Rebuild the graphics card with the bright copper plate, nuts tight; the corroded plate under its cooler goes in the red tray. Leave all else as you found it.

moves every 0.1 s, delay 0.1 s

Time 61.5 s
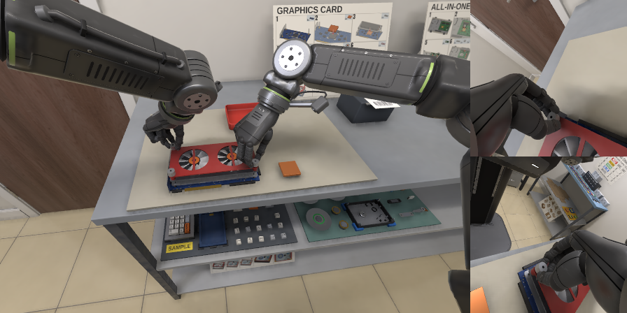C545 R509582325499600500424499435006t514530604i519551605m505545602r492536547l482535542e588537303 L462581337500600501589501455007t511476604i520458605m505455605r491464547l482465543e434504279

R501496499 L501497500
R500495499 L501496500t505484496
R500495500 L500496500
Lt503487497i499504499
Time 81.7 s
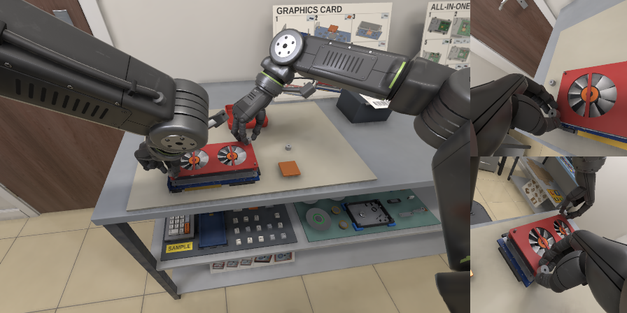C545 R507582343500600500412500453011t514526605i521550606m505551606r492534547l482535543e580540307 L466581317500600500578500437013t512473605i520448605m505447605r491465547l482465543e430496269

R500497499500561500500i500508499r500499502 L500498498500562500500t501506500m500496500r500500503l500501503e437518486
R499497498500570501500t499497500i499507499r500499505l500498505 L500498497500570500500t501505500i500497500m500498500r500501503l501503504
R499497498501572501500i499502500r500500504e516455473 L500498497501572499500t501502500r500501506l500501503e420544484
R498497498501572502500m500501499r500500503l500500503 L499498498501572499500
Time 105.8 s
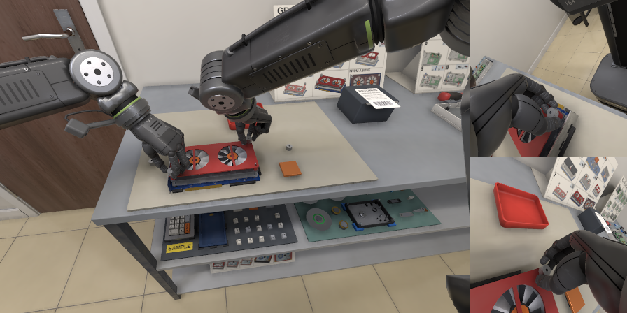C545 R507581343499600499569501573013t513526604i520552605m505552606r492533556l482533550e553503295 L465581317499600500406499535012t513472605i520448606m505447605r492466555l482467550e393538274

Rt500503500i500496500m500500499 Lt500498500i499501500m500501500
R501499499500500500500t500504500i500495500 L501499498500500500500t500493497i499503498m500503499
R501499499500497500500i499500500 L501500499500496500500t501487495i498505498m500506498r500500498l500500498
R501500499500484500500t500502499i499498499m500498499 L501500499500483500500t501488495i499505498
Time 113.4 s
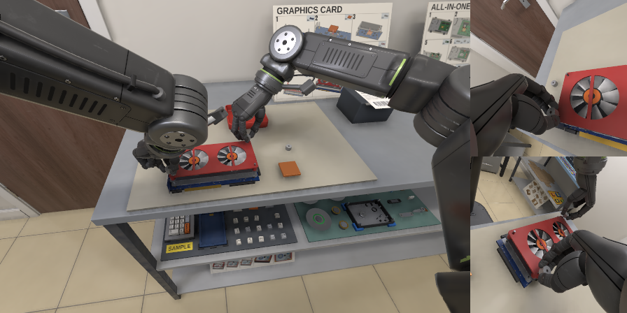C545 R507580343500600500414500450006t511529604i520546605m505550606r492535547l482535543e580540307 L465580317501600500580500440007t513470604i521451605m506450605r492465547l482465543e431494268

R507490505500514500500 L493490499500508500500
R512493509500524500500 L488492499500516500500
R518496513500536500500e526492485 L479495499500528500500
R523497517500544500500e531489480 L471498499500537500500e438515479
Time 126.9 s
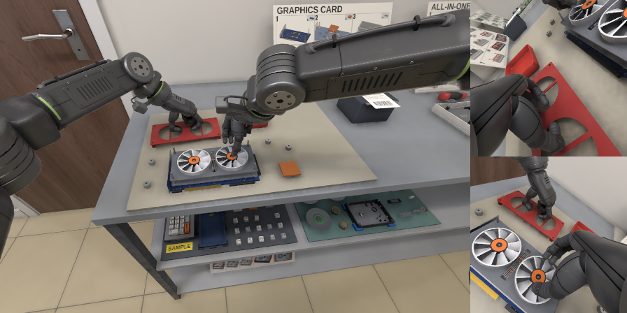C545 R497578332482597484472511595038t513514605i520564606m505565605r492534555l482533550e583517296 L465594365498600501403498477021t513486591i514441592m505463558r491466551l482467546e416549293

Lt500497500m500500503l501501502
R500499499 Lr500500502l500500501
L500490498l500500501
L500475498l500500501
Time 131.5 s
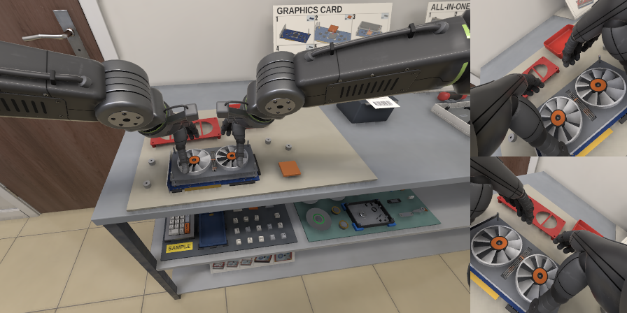C545 R497581332481597484472511595080t512479598i518600598m504600600r490599597l477593582e583518297 L475581329523597490501489401081t512522598i518400597m503399599r490399596l477403579e405510270

R500514499t500495496 L500514499t500500499i500504503m500504503
R500512499t500500499 L500512499t500498501m500505503
R500511499i500497501r500496503l500499501 L500511499t500496502i500504503m500505503r500503502l499501501
Rt500508503i500495502m500499500r500494504l500497502 L500508499t500496502i500504503r500505503l499505504e498508505
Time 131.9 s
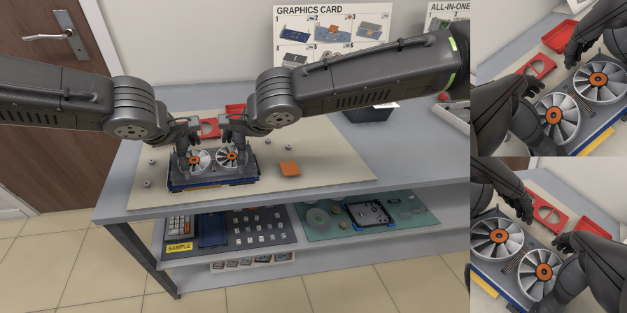C545 R497586332481597484472511595080t513478597i518597600m504598600r490598597l477593582e583519298 L475586329523597490501489401081t512522597i517401598m503401599r490402598l477407582e406512272

R500504499t500502501i500495503m500496503r500495503l500492505 Lt500496502i500505503m500504503r500505503l499508505
Rt500503502r500493502l500494504 Lt500497502i500506504m500504503r500506503
R500500499500499500500t500502502i500497502m500496503r500493501l500497502 L500500499500499500500t500497502i500506503m500505503r500506502
Ri500495503m500495503l500499501 Lt500497502i500506503m500505502r500506501l501500500
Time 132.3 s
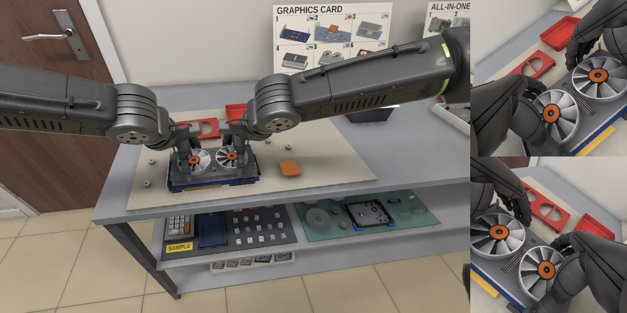C545 R497588332481597484472511595080t513483599i518593602m504595602r490592601l477587586e583520299 L475588329523597490501489401081t512517599i517407602m503406603r490407601l476414587e405514273

R500499500500500500500t500503502m500495502r500495501l500498501 L500500499500500500500t500496502i500505502m500506501l500499500
Rt500504503i500496502m500495502r500494500l500497502 Lt500495503i501500500m500505501r500505500l500496498
Rt500504502i500501499m500495500 L500500498500500500500t500495502m500504500r499505500l500496498
Rt500506502m500495500r500495500l500498501 Lt500495502i500499500m500506500r499505500
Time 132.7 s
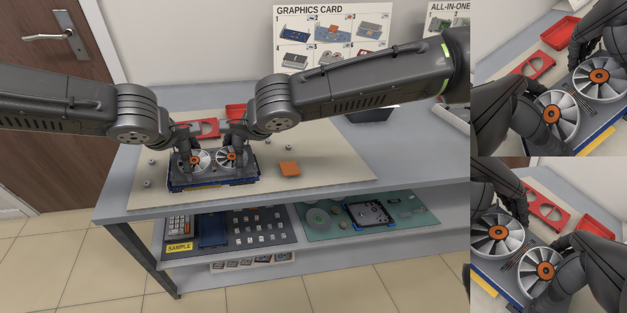C545 R497588333481597483471511595080t512486602i518589604m504589605r490585602l477584588e583520299 L475588329523597490502489401081t512513602i518411604m503412605r490414602l476413586e405514273

Rt500507502m500495500r500494500l500496502 Lt500495502r500505500
Rt500507502m500495500r500499500l500496502 Lt500493502m500506500r500501500
Rt500503501m500495500l500495502 Lt500495501m500500501
Rm500495500l501500500 Lt500494501m500499500
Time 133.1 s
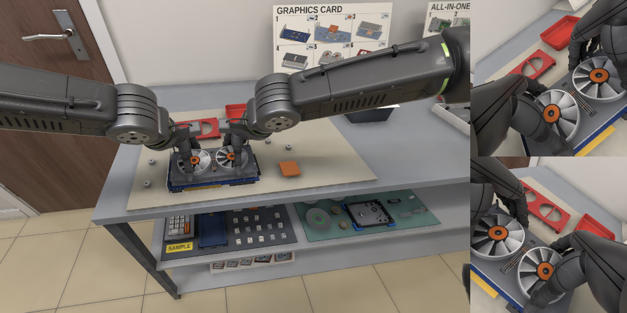C545 R497588333481597483471511595080t512488602i518589604m504583605r490580602l477580590e583520299 L475588329523597490502489401081t512511603i518409604m503417605r489418602l477411585e405514273

Rt500505502i500498500m499500500r500499500l500501500 L500500499t500494502i500504501m500502500r500502500l500501501
Rt500512503i500496501m500499500r500498500 Lt500488504i500507502m500506500
Rt500517504i500493502m500498500 Lt500482504i500510503m500507500r500503501
R500498498t500519504i500492502m500496500 L500498499t500482504i500508502r500504501
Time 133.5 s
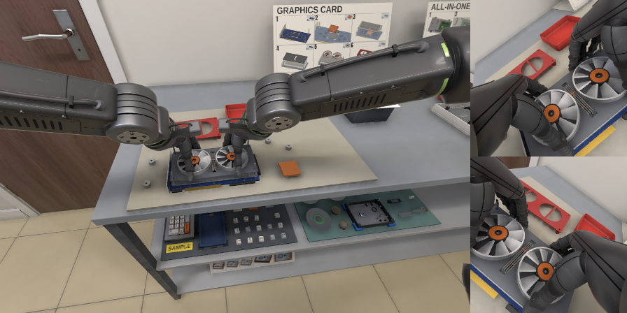C545 R497588333481597483471511595080t513489603i518588604m503582605r490581602l477580590e583520299 L475588329523597490502489401081t513510603i518411604m503417605r489418602l477411585e405514273

R500495498 L500495498500500500500
R500492498499500500500t500517503m500496500r500498501 L501492498r500502500
R500489498t500516503 L501488498499500500500
R500484499 L500483499
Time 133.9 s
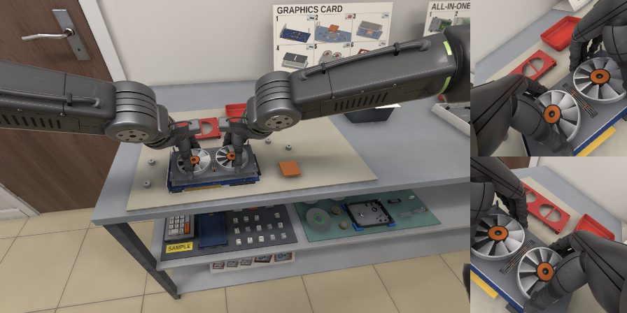C545 R497587332481597483471511595080t513491604i518588605m503581605r490581602l477580590e583520298 L475587329523597490502489401081t513508604i518412604m503418605r489419602l477412586e405514272

R500478499 L500478499
R500479499 L500479499
R500485498 L500485499
R500492499
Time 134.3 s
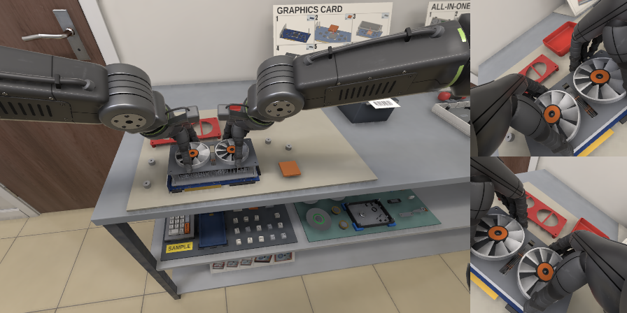C545 R497581332481597483471512595080t512491604i518587605m503581605r489580602l477580590e584518297 L475581329523597489502488401081t512509604i518412604m503418605r489419602l477412586e405512271

hold
L500499499
Lt499483503r501503500
R499499501 L499499500
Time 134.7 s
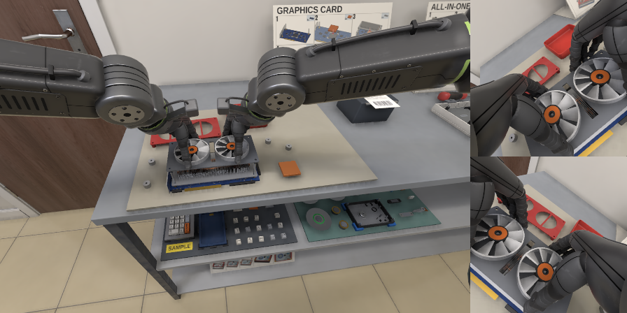C545 R497579333481597482471512595080t512491604i518587605m503581605r489580602l477580590e584518297 L475579329523597489502488401081t512509604i518412604m503419605r489419602l477412586e404512270

R493499510500499499500e489499505 L493499510
R486500522e480501511 L487500521500499500500
R480500532500498499500e473504515 L480500531
R477500537e470507517 L477500536501498500500
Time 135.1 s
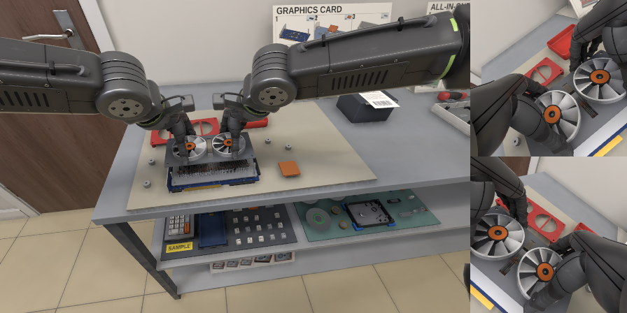C545 R495579337482597482471512595080t512491604i518587605m503581605r489580602l477580590e581518298 L472579333523597489503488401081t512509604i518412604m503419605r490419602l477412586e404513271

R476500539501498500500t499516503m501496500e468510518 L476500538
R475499539e467511517 L476499538501498500500
R475499540501498500500e466514517 L475499538501498500500
R475499540e464516516 L475499538
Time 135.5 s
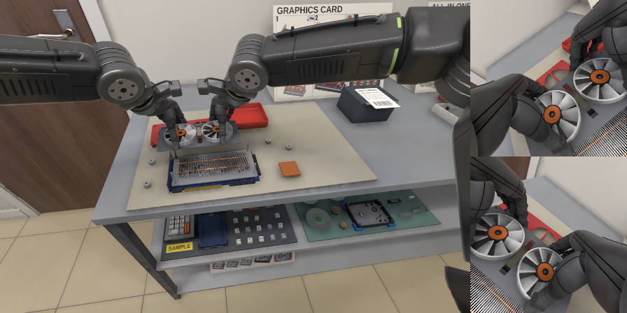C545 R487579350483597482469512594080t512491604i518587605m504581605r489580602l477580590e571520303 L465579345524596489505488401081t512509604i518412604m503419605r490420602l477412586e403517273

R475499540501498500500e463518515 L475500539501498501500
R475499540e462519513 L476500539501498501500
R477500537502498501500e463520512 L478501536
R480503533 L480503532502498500500
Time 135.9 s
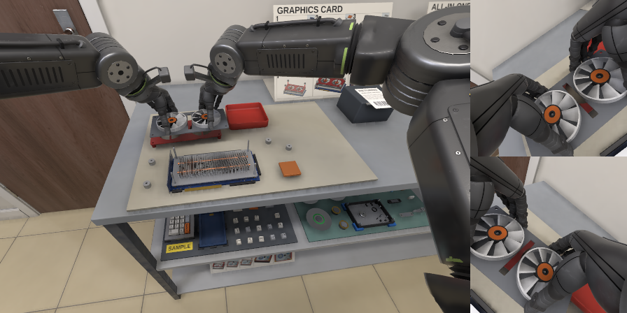C545 R479579363483597481467512593080t512491603i518587605m504581605r489580603l477580590e560525308 L457579358524596489507488401081t512509604i518412605m503419605r490420602l477412586e404521277

R484510525 L485510524
R489518517 L490517517
R494524509501500500500t501515503 L494524509
R498526504 L498526504e503511507
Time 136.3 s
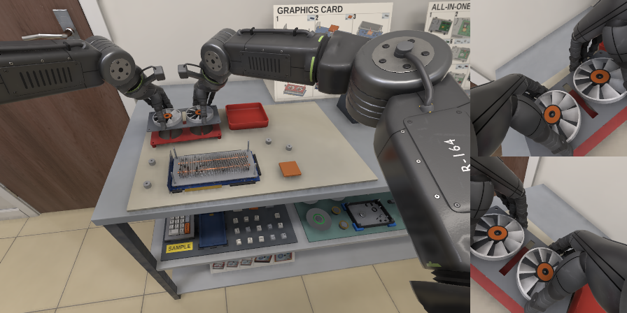C545 R474583371483597482466511593080t511491603i518587605m504581605r489580603l477580590e550532311 L452583366525596491508489401081t512509604i518412605m503419605r490420602l477412586e406526281

R500522501 L500523500
R500517499t501512503i499496501m500497500 L501517499t500488502i500504501m501503500r500502500
R500510498t500504501i500499500m500499500r500499500 L501510499t500496501i500501500m500501500r500501500
Rt500499500i500501500m500501500r500501500 Lt500501500i500499500m500499500r500499500l500499500
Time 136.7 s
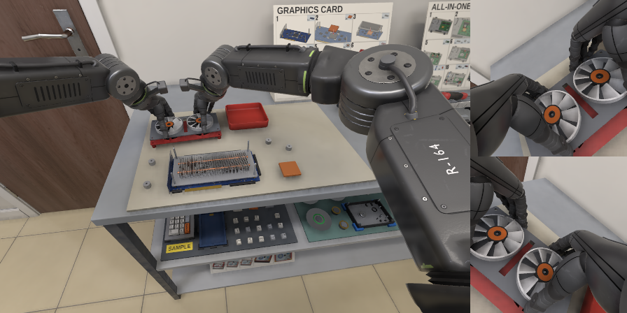C545 R473590372483597482466511593080t511490603i517587605m504581605r489580603l477580590e549536312 L451590367525597491508489401081t512509604i518412605m503419605r490420602l477412586e406529282

R501502499i500502500m500502500r500502500 Lt500501500i500498500m500498500r500498500l500498499
R501500499500499500500t500499500i500503499m500503500r500503500l500502499 Lt500501500i500497499m500497500r500497500l500497498
Rt500499500i500503499m500503500r500503500l500503499 Lt500501500i500497499m500496500r500497500l500498498
R501500499500500500500t500496498i500506497m500507500r500508500l500507497 Lt500504498i500494497m500492500r500493500l500495496
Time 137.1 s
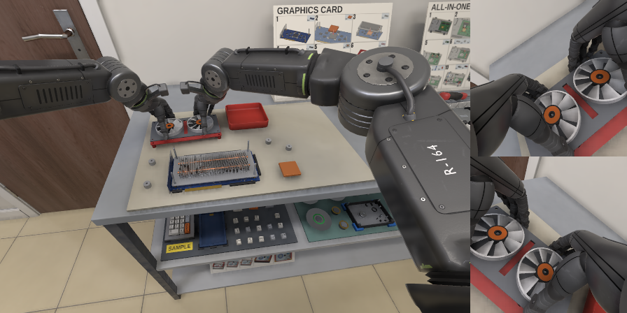C545 R473591372483597482465511593080t511487602i518589604m504583605r489582603l477580590e549537312 L451591367524597491508489401081t512512603i518410604m503418605r489417602l476410584e406530283

Rt501491495i500510494m500515496r500515495l500512493 Lt501510494i500490494m500483495r500485495l500494495
Rt501493496i500508495m500517494 Lt501509495i500492495m500482493
Rt501497497i500505496m500515493 Lt501504498i500494497m500487494r500491496l500495496
Rt500501500m500504498l500504497 Li500496497m500498498l499497498
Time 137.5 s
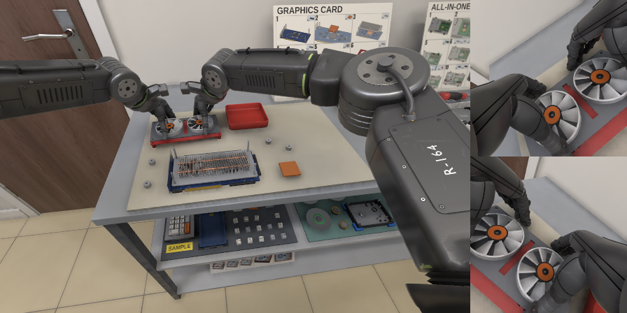C545 R473591372483597482465511593080t512480599i517595602m504598601r489596599l477591584e549537312 L451591367524597491508489401081t512521598i517404601m503401600r489404598l477407582e406530283

Rt501501500i500502498m500499500l499503497 Li500497498m500502501
Ri500503498r500501500l499503497 Lt500499500l499499499
Rm500498501 Lt500499500m500502501
Rt499500500
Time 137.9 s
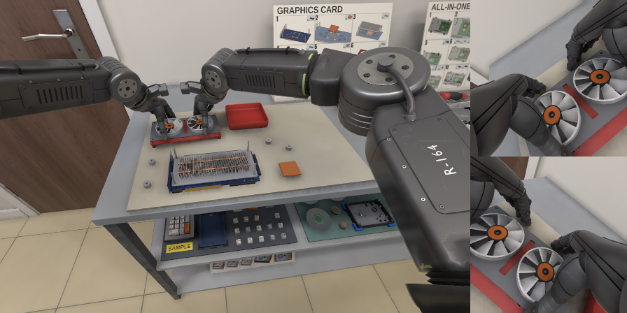C545 R473591372483597482465511593080t513482599i517594602m504599600r489598598l477593582e549537312 L451591367524597491508489401081t513519599i517404601m503401600r489402597l476405580e406530283

R501499499t499500500
hold
Rl499503498
R501499499
hold
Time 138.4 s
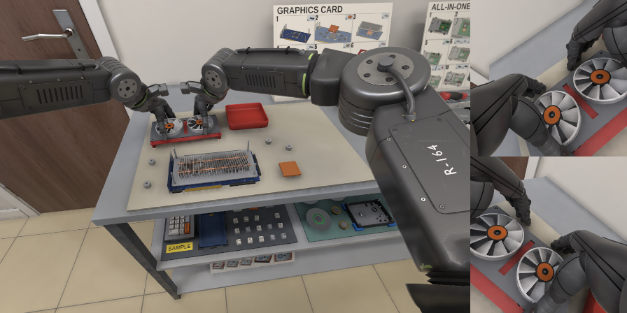C545 R473591372483597482465511593080t512482599i517594602m504598601r489598598l477594582e549537312 L451591367524597491508489401081t513518599i517404601m503402601r489402597l476405580e406530283

hold
R501485499 L500488499
R501470499e497488497 L501477498
R501459499e496483495 L501468498
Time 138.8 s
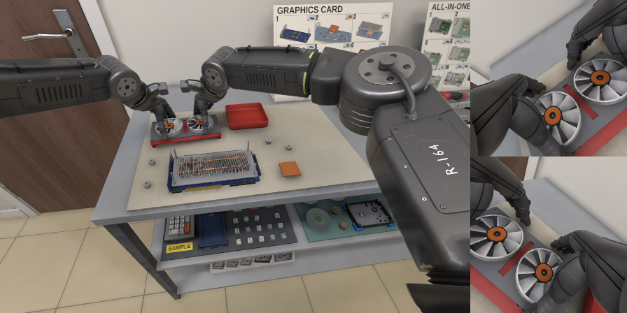C545 R473589372483597482465511593080t512482599i517595602m504598601r489598598l476595580e549536312 L451590367524597491508489401081t513518599i517404601m503402601r489402597l476405580e406530282

R502457497 L502466497
R507463493501499499500 L505471494500500501500
R514471489 L510477489500500502500
R524482481502498498500 L517486482501499504500
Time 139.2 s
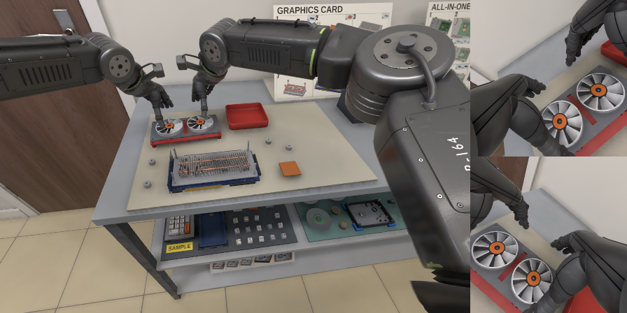C545 R474577371484597483465511593080t512482599i517595602m504598601r489598598l476595580e550530310 L452580366524597492508489401081t513518599i517404601m503402601r489402597l476405580e406526281

R533491473503497497500 L522492476502499505500e507479493
R542496466505496496500 L529497469502499506500
R548498461505495496500e555482481 L534499463502499506500
R551499458505495496500 L537500460502498507500
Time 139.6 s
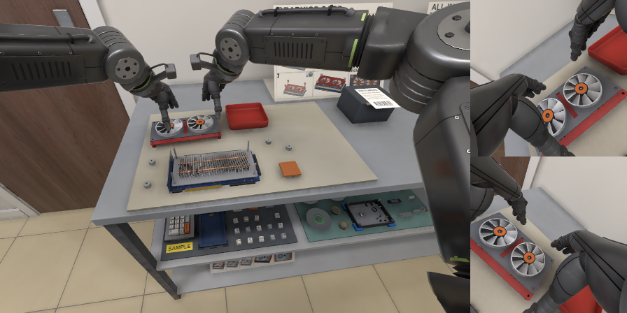C545 R485573363487598487463507592080t512482599i517595602m504598601r489598598l476595580e562524307 L459577358519598494510492401081t513518599i517404601m503402601r489402597l476405580e408519278

R552499456505495495500 L537501459502498507500
R552500456505495495500 L538501458502498508500e525475496
R552500457504495495500 L538501458502498507500e528475497
R552500457504495495500 L538501458502498507500e531476497
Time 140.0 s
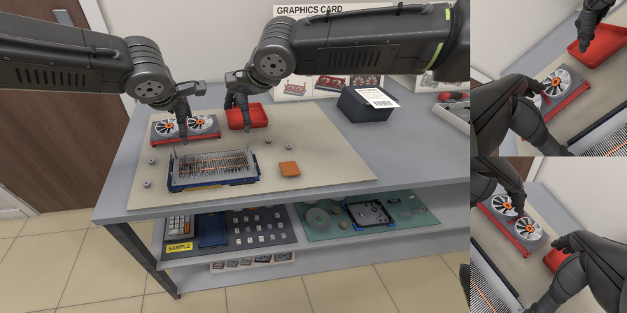C545 R502573350492599493458503591080t512482599i517595602m504598601r489598598l476595580e580519299 L471578346511599497513496401081t513518599i517404601m503402601r489402597l476405580e413511276

R551500457504495495500 L536502459502499507500e533479498
R548500460504496495500 L533501462501499507500
R541500464504496495500 L529501467501499506500
R528500475 L519501478
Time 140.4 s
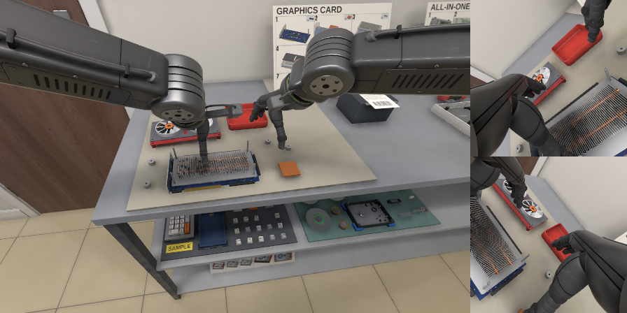C545 R518573338497600499454500589080t512482599i517595601m504598601r489598598l476595580e597521289 L482578333503600500515499401081t513518599i517404601m503402601r489402597l476405580e423504275

hold
Ri500502498 L503500495
L500500498500500500500
hold
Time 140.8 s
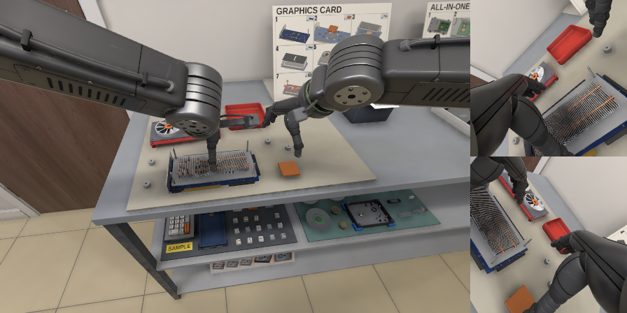C545 R523573333500600500452500588080t512482599i517595602m504598601r489598598l476595580e604524283 L486579330500600500515500401081t513518599i517404601m503402601r489402597l476405580e428501275

hold
Ri501503498
Ri501503498 L499499499
Ri501503498
R498500499i500503498
Ri500503497 L499498499
hold
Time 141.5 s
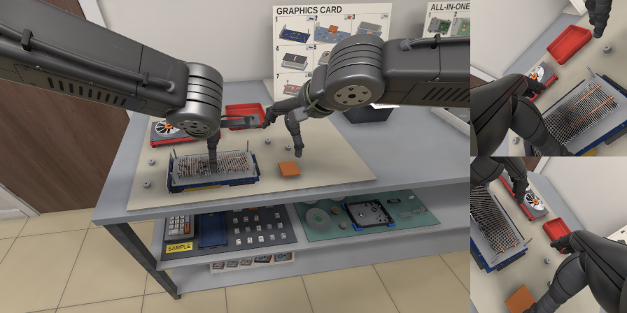C545 R524574333500600500452500588080t512482599i518594602m504598601r489598598l476595580e604524283 L486579329500600500515500401081t513518599i517404601m503402601r489402597l476405580e428501275

R499499499
hold
L499500499
hold
Li501497498
Lt500498501i501500500m501501501r500508502l500501501
Ri500503498 Lt500496503i502504502m501504503r500530501l501515508
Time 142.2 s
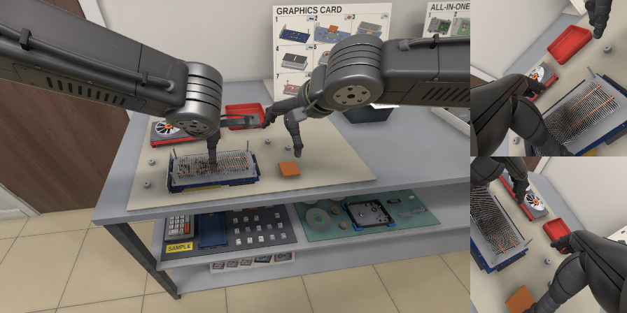C545 R523574333500600500452500588080t512482599i518594602m504598601r489598598l476595580e604523283 L486578329500600500515500401081t513518599i517404601m503402601r489402597l476405580e428501275

Ri500503498 Lt500493504i502506503m502506504r501560480l504548504
Ri500503498 Li502505502m502507503r502555464l506560481
Ri500503498 Lt500495502m501505502r501532459l504545463
Ri500503497 Lr501508474
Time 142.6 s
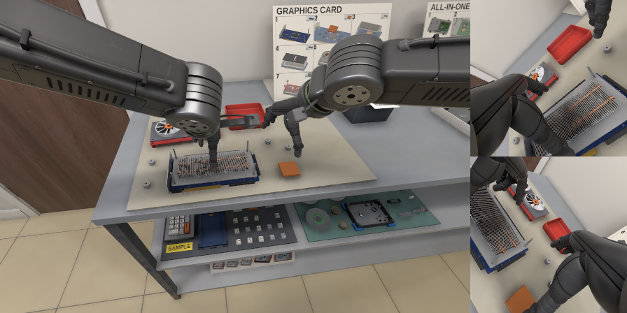C545 R523574333500600500452500588080t512482599i517594602m504598601r489598598l476595580e604523283 L486578329500600500515500401081t513513602i520410604m505408604r491458582l480450585e428501275

Ll500501485
Lr501500496l501500497
Ri500503498m500499500 Ll501500497
Rt500502501i499501499m500483501r500493502l500498501 Lr500500499l501500498
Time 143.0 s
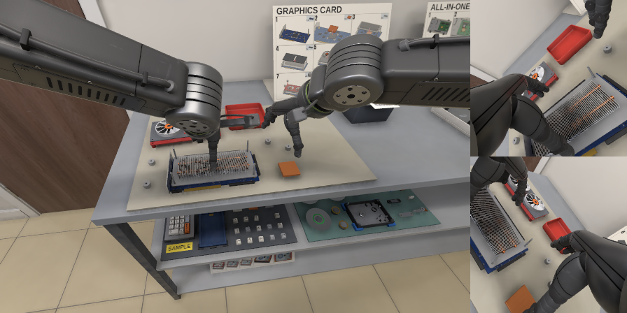C545 R523574333500600500452500588080t512482599i517594602m504598601r489598598l476595580e604523283 L486578329500600500515500401081t513511603i520411604m505410605r492466556l482467552e428501275

Rt500504503i497498501m500458493r500465501l501482509
Rt500507504i496496501m501447475r501443483l504452503
Rt501507504i497496501m501457465r502446461l506441480
Rt500505502r502469458l504457463
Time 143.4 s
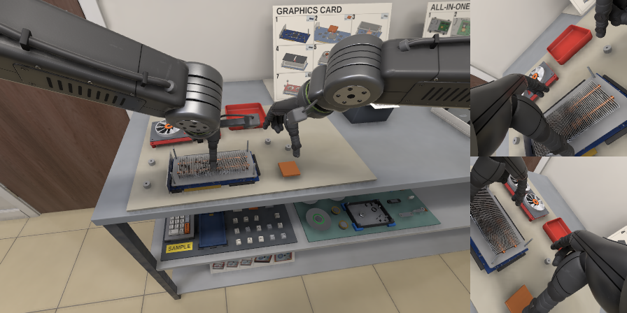C545 R523574333500600500452500588071t512486602i514591603m504550587r489552592l478562589e604523283 L486578329500600500515500401081t513511603i520411604m505410605r492466555l482467551e428501275

Rm501493486l503483469
Rm500498494
Rm501499495r500500497
Rl500500498
